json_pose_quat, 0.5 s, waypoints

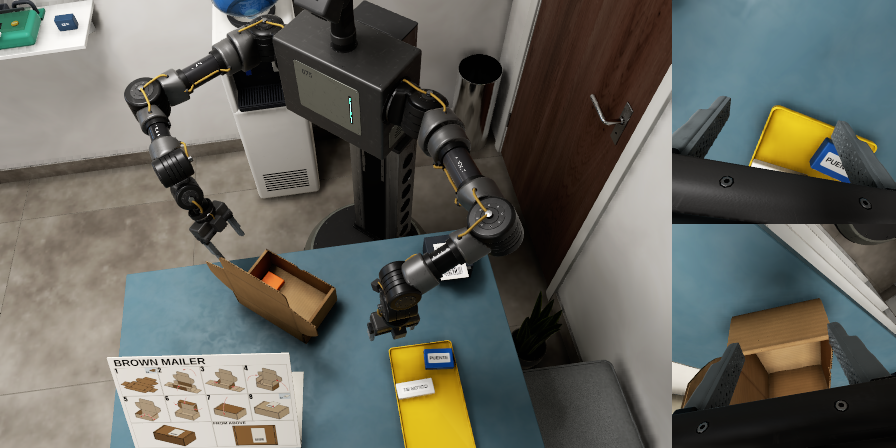R 543 -54 137, -4 42 -91, -100 -9 0, 80. L 476 446 97, -3 -10 -99, -80 60 -4, 97. Base. Camera 938 749 1489, -39 -37 -84, -61 79 -7
{"right": {"position": [0.543, -0.054, 0.137], "rotation": [0.145, -0.721, 0.658, 0.158], "gripper": 0.080}, "left": {"position": [0.476, 0.446, 0.097], "rotation": [0.036, 0.447, -0.893, 0.039], "gripper": 0.097}, "base": [0.000, 0.000, 0.000]}

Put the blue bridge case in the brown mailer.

{"right": {"position": [0.543, -0.055, 0.136]}, "left": {"position": [0.439, 0.572, 0.070], "rotation": [-0.002, 0.336, -0.942, 0.000]}}
